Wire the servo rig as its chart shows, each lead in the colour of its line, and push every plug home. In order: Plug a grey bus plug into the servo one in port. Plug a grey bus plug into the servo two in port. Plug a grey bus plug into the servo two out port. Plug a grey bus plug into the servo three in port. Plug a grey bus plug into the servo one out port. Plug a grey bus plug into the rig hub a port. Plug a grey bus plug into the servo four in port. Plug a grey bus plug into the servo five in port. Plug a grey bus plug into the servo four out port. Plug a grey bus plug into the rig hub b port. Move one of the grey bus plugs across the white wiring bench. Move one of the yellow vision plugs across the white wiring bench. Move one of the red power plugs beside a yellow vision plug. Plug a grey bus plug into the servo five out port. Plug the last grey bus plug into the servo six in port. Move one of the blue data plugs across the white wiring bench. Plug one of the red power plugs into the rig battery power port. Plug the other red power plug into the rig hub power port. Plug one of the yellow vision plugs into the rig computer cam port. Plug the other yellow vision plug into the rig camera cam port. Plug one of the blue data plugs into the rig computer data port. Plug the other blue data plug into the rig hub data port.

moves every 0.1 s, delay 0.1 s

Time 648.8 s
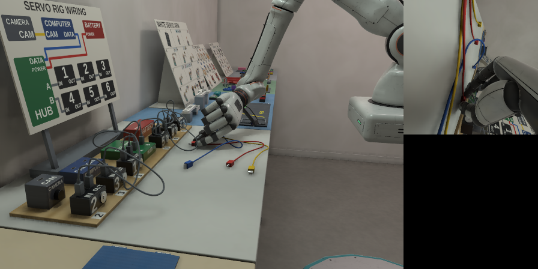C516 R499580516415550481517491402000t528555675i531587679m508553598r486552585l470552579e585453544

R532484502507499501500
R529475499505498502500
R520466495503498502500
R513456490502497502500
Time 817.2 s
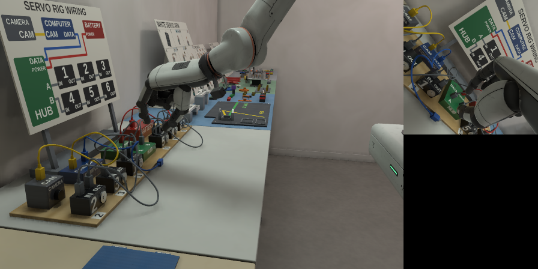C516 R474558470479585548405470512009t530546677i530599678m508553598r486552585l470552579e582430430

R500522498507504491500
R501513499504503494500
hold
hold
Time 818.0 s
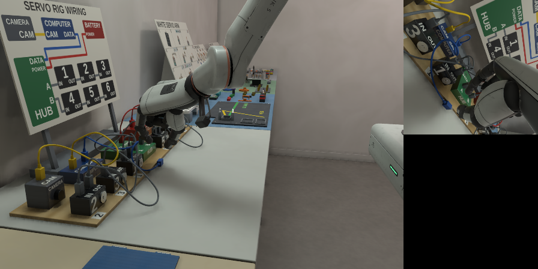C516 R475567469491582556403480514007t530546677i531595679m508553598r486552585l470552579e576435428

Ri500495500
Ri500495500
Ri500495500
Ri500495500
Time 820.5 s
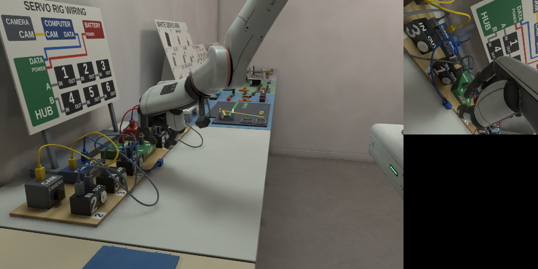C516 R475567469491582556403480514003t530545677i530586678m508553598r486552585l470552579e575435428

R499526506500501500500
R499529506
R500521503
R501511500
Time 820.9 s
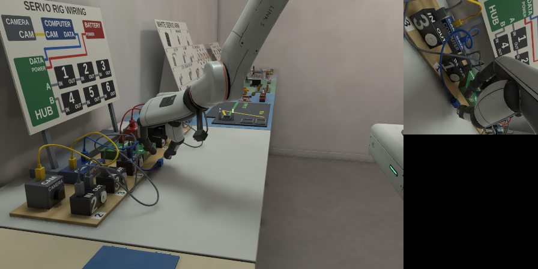C516 R474577471492583556403481515003t530545677i530586678m508553598r486552585l470552579e568441429

R501502500
hold
hold
hold
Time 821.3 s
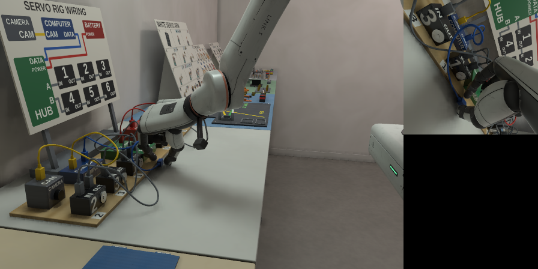C516 R474579471492582556403480515003t530545677i530586678m508553598r486552585l470552579e567442429

R501500500
R501501500
R501499500
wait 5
Rt497502500i500498500
Rt499508499i501495499
hold
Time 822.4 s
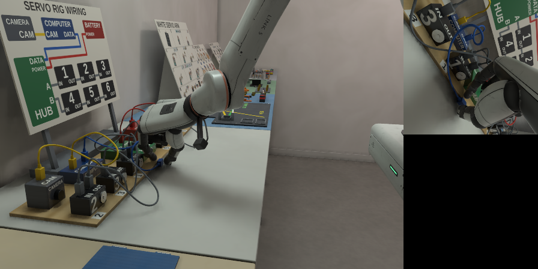C516 R474579471492582556403480515000t528548677i530584678m508553598r486552585l470552579e567442429

Rt501508498i501495498
Rt501508498i500495498
Rt502509498i500495498
Rt502509498i500495498
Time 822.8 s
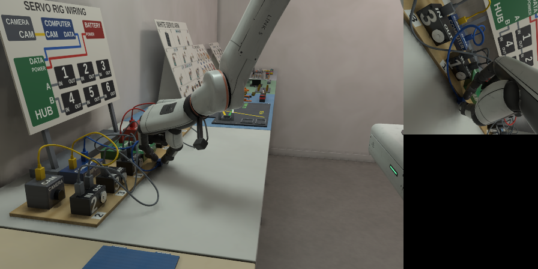C516 R474579471492582556403480515000t529555676i531581677m508553598r486552585l470552579e567441429

Rt502509497
hold
hold
Rt502491502i500502500
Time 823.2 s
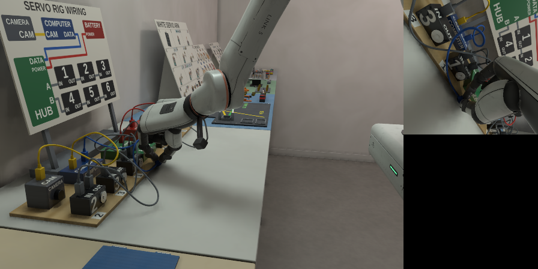C516 R474578471492582556403480515000t530560674i531580676m508553598r486552585l470552579e567441429

Rt503491502
Rt503490502i499502500
Rt502491502i499502500
Rt500492501i500502500
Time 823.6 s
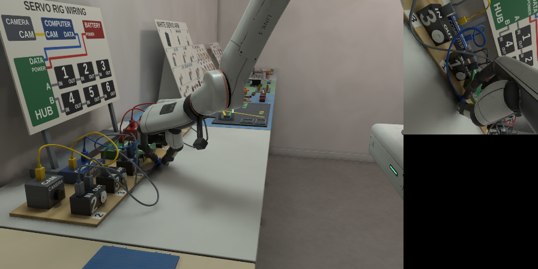C516 R474579471492582556403480515000t532549676i530582676m508553598r486552585l470552579e567441429

Rt499493501i501502500
R501500501t499493501i501502500
Rt499491501i501502500
Rt499491502i500502500
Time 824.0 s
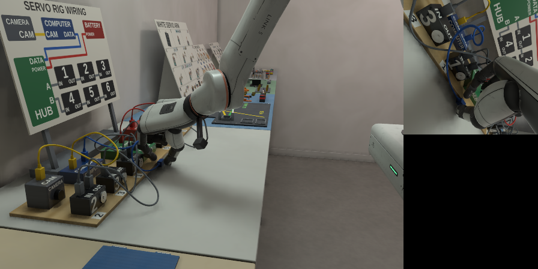C516 R474578471492582556403480515004t531544677i532585676m508553598r486552585l470552579e567441429

Rt500490502i500501500
Rt501491502
Rt501494501
Rt502507499i499498500
Rt502509499
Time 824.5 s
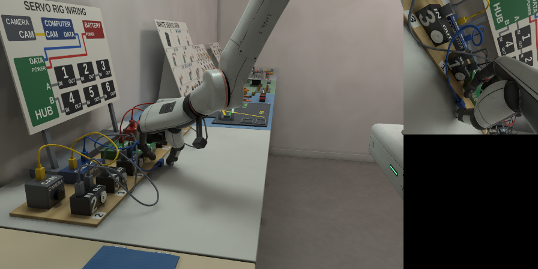C516 R474578471492583556403480515009t529539678i531586676m508553598r486552585l470552579e567441429

Rt502509499i499498500
Rt502509498i499498500
Rt502509498i499498500
Rt502509498i500498500
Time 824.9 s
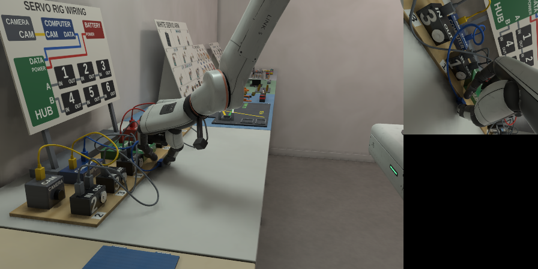C516 R474579471492583556403481515000t531550677i530583676m508553598r486552585l470552579e567442429

Rt499501500i500498500
Rt499495502
Rt500491503
Rt499489503i500498500
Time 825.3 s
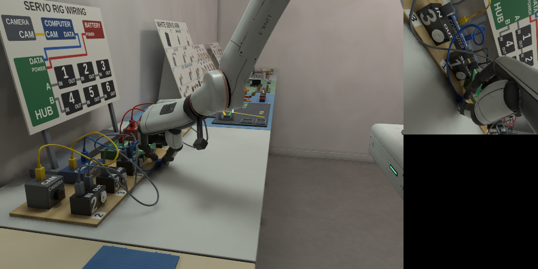C516 R474579471492582556403480515000t530549678i530581676m508553598r486552585l470552579e567442429

Rt500495501i500498500
Rt501498499i500498500
Rt501499499i500499500
Rt501501499
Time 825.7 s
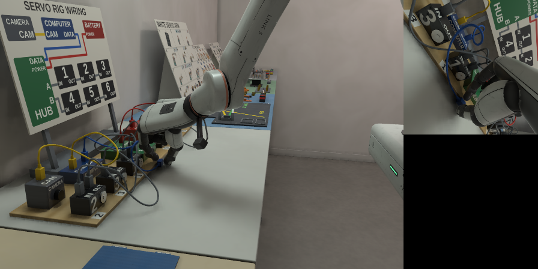C516 R474578471492582556403480515000t530545678i530579676m508553598r486552585l470552579e567441429

Rt501507499i500495498
Rt501504500
hold
Rt501503501
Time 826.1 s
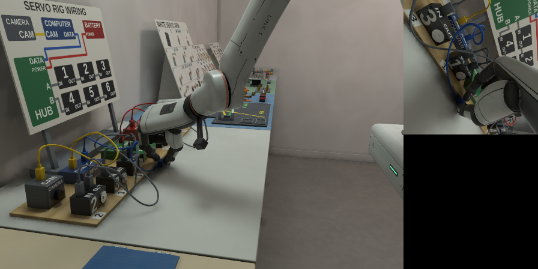C516 R474579471492582556403480515000t530549677i530577675m508553598r486552585l470552579e567442429

hold
Rt501504500
Rt502508498
Rt501506499
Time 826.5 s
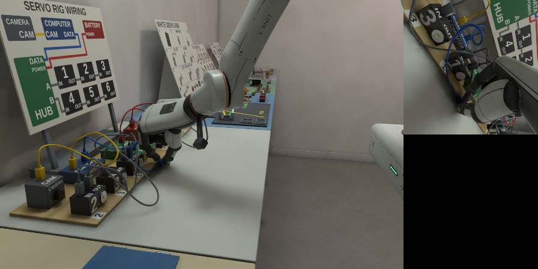C516 R474578471492582556403480515000t530550678i530576675m508553598r486552585l470552579e567441429

Rt501504499
hold
hold
R503499500
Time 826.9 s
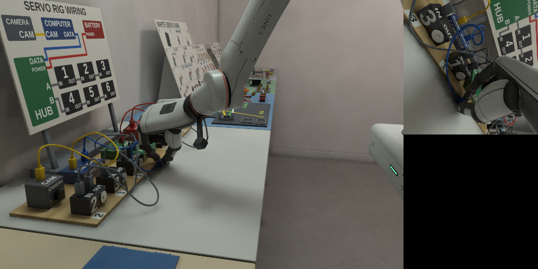C516 R474578471492582556403480515000t530551678i530577675m508553598r486552585l470552579e567441429

R506499499
R510499498
R514500497t498500499
R517500497
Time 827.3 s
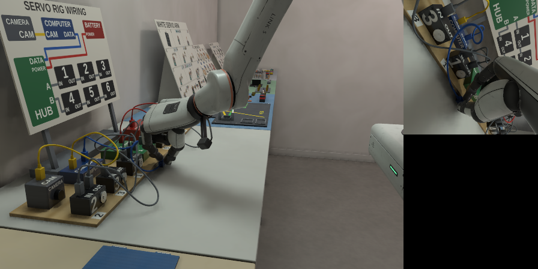C516 R477578470492582556403480515000t531553677i530576675m508553598r486552585l470552579e569440429

R517501497
R517501498t499500500
R516501498
R510501499
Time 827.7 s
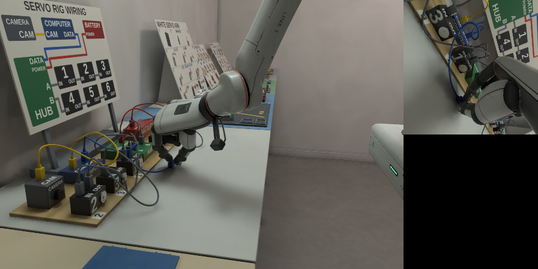C516 R484578469491582556403480515000t529552677i530576675m508553598r486552585l470552579e571438428

hold
hold
R501499500500500500500
Ri500499500
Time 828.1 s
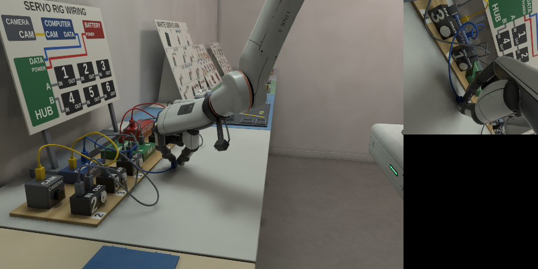C516 R484578469491582556403480515000t529553677i530575674m508553598r486552585l470552579e572438428

hold
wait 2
Rt501496500i499502500
hold
Rt501496500
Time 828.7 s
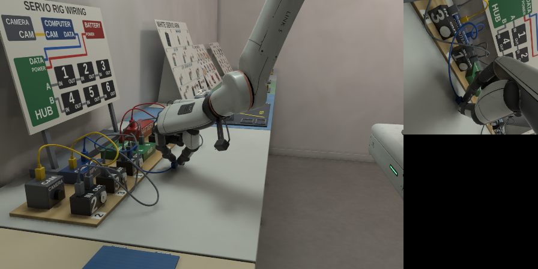C516 R484578469491582556403480515000t529551677i529576674m508553598r486552585l470552579e572438428

Rt500495500i500502500
Ri501502500
Rt500498500i501502500
Ri501504501
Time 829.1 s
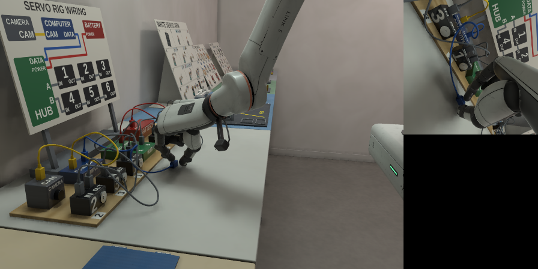C516 R484578469491582556403480515000t529545677i530578674m508553598r486552585l470552579e571438428

Ri500505502
Ri500505502
Ri500504501
Ri500503500
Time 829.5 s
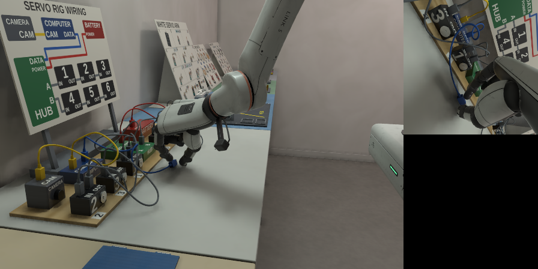C516 R484578469491582556403480515002t530546677i530584676m508553598r486552585l470552579e571438428

Ri500503500
Ri500502501
Ri500499500
hold
R500500500502500499500i500498500
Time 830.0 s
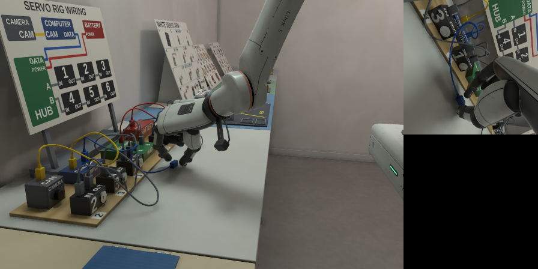C516 R484578469491582556403480515003t530546677i530587677m508553598r486552585l470552579e571438428

R497500498505501496500i500498500
R495501496507502494500
R493501495509503492500i500500501
R494502496509503491500
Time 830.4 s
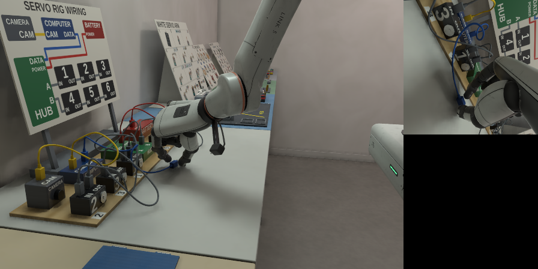C516 R483578468496579561403484515001t530546677i530584677m508553598r486552585l470552579e569439426

R496502496509502491500i500501501
R499503496509500491500i500501501
R499503496510500491500i500501500
R500503496510500492500i500501500
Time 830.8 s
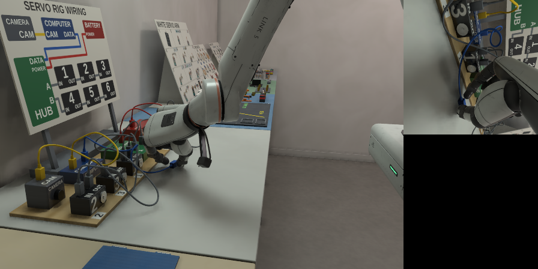C516 R482580467510568573401496517002t530545677i530585678m508553598r486552585l470552579e563446420

R503503496512500495500
R504502497512501497500
R504502497510501498500
R503501499507501499500
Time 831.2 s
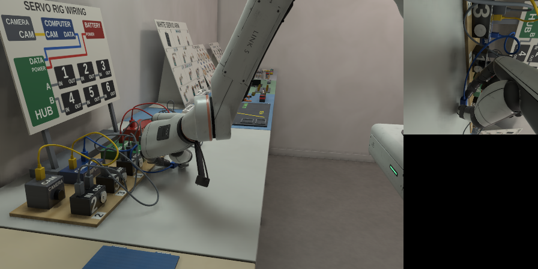C516 R483580466515554583402500518003t530546677i530586678m508553598r486552585l470552579e558452415

hold
hold
hold
hold
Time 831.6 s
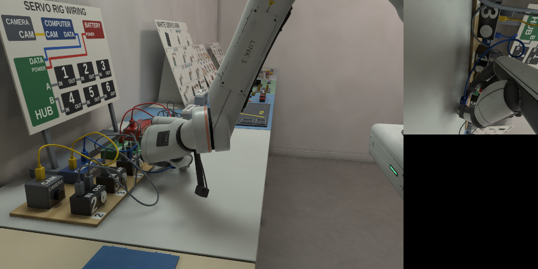C516 R484580466516550585402500518002t530546677i530586678m508553598r486552585l470552579e557453414

hold
R501500500500504500500
R502500500501509500500
R501500500501511500500
R501499500500511500500
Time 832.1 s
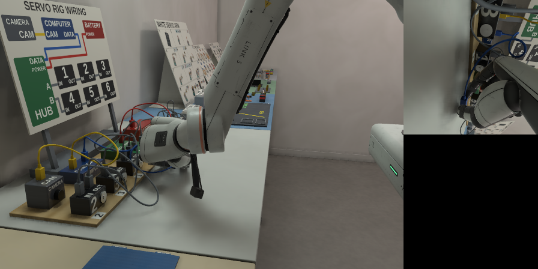C516 R484581466523550584404500527002t529546677i530586678m508553598r486552585l470552579e555456413

R502499500500510500500
R502500500500508500500
hold
hold
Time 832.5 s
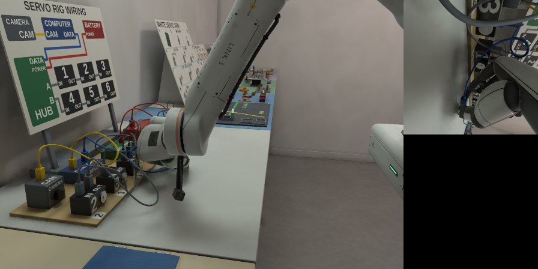C516 R485581465534550580408500539002t529546677i530586678m508553598r486552585l470552579e553459412

hold
hold
R500499500499502500500t501499500i500499500
R499499499499503500500
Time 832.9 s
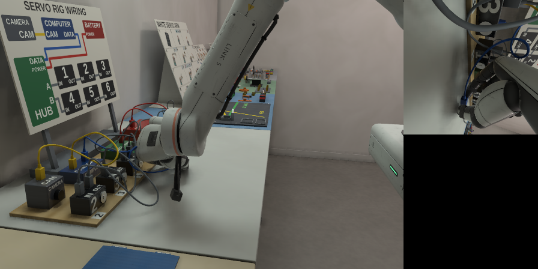C516 R485581465535550579409500541003t529546677i530586678m508553598r486552585l470552579e553459412

R498499499
R498499499t501500500
Rt501501500i501501500
Rt501502500i501502500
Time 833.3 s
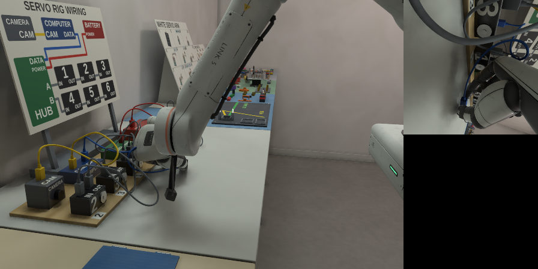C516 R484580465536550578409501542002t530545677i530585678m508553598r486552585l470552579e553460412

Rt501503500
Ri500503501
R501500501i499503501
Rt501500500i499502501
Rt500507499i500498500
Rt501511497i501494498
Rt501509498
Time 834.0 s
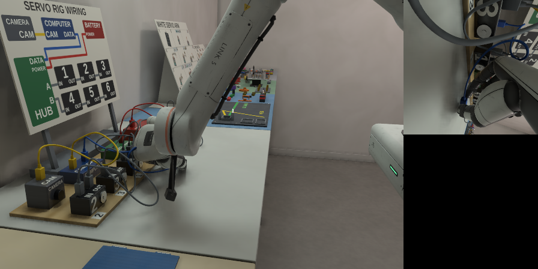C516 R484581465536550578409501542000t529550677i530587679m508553598r486552585l470552579e553460412

Rt500506498
Ri500498500
hold
Rt501504499
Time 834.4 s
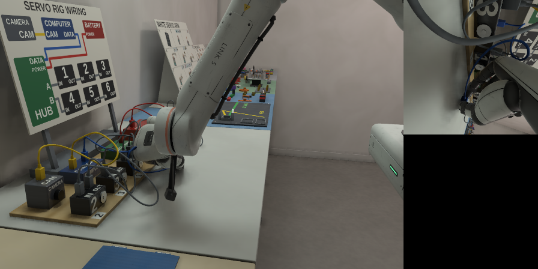C516 R484580465536550578409500542000t530555676i530585678m508553598r486552585l470552579e553460412

Ri500498499
hold
hold
Rt500503499
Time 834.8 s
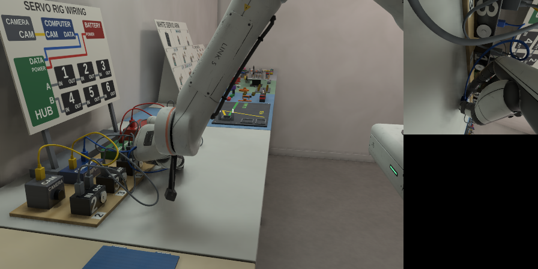C516 R484580465536550578409500542000t530555676i530585678m508553598r486552585l470552579e553460412

R502497500t501503499
R505492500
R505489500t502503499
R503493500
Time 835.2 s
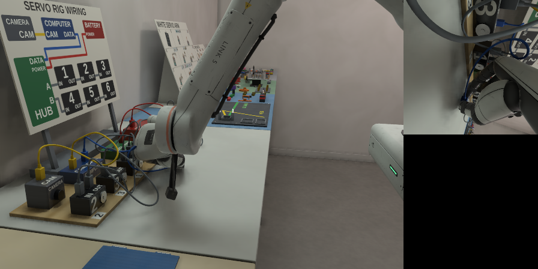C516 R485579465536551578409500542000t530555676i530585678m508553598r486552585l470552579e554457412

hold
hold
Rt500503499
Rt499512497i500495500
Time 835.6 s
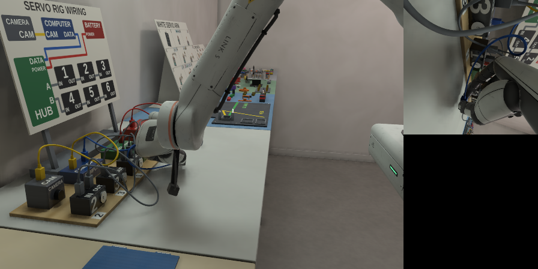C516 R485578464536551578409501542000t531555676i530585678m508553598r486552585l470552579e554457412

Rt497520493i500489496
Rt496519494i499488496
Rt498516495i499486495
Rt501514495
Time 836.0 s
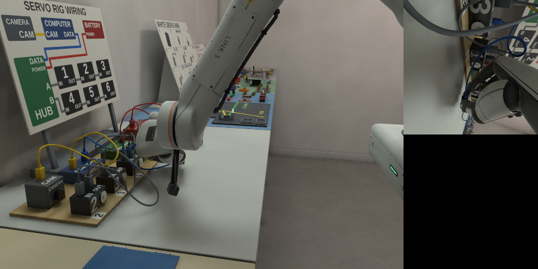C516 R485578464536550578409501542000t526560675i531587678m508553598r486552585l470552579e554457412

Rt504513495
Rt507513495
hold
hold
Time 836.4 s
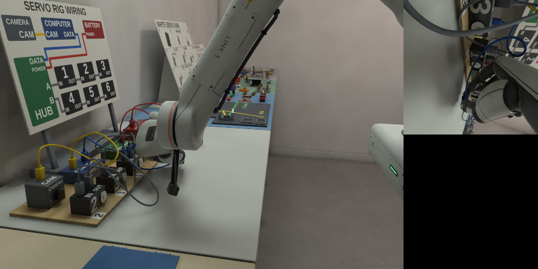C516 R485578464536550578409501542000t529559675i532587678m508553598r486552585l470552579e554457412

hold
R505492500501497501500
R508485499501493501500
R507487500500488501500
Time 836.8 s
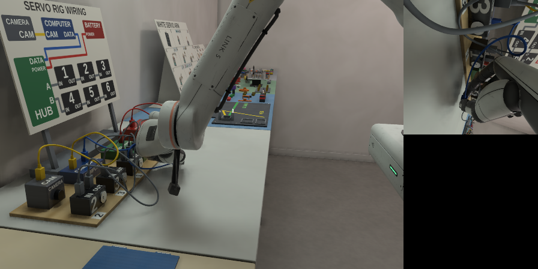C516 R486576464533550580408500539000t531559675i532587678m508553598r486552585l470552579e557453412

R504493502499484502500
R504496503498482502500
R504496503497482502500
R504495504495482502500
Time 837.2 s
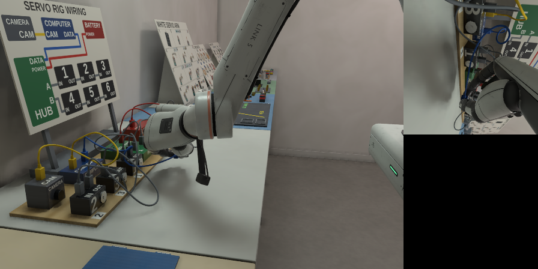C516 R486573465515551585402498519000t531559675i532587678m508553598r486552585l470552579e562447414

R504495506493483502500
R503494506492484501500
R503494506491483501500
R502493507491484500500
